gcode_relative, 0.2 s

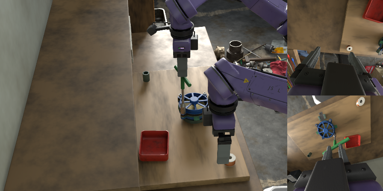R 489 -24 245, 0 0 -100, 8 100 0, 24. L 410 261 206, 0 0 -100, 0 -100 0, 94. Base. Camera 538 1027 982, 6 -78 -62, -100 -1 -7

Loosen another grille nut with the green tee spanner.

T1 G91 G1 X0.0 Y0.0 Z0.0 A0.0 B0.0 C-24.1 S24.2
